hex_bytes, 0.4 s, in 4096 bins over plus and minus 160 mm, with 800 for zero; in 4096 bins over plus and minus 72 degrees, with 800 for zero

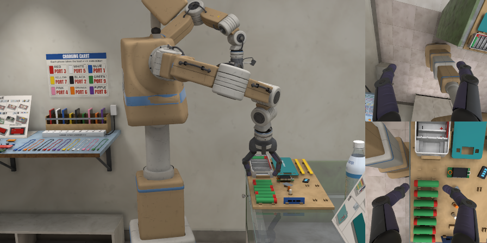R 262 523 1505, 3 95 30, 100 0 -9, 72, tips 0 -45 146, 0 44 146. L 238 313 2046, 0 100 0, 16 0 -99, 126, tips 0 75 146, 0 -74 147. Base. Camera 580, -1 22 98, 100 3 0

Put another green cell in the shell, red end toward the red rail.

80A7F380A8008008006CE8008008008008008007FA8067FD800800800000800800800800800800800800800
